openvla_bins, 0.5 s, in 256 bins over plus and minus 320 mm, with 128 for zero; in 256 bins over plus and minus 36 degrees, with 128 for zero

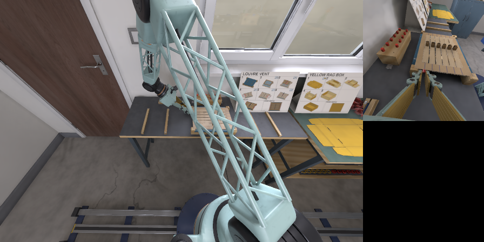R 52 -81 925, 70 46 55, 0 77 -64, 11. Base. Head 0 50. Camera 707, 0 -64 -77

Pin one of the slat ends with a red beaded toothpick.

128 128 128 128 128 128 38 128 128 128 128 128
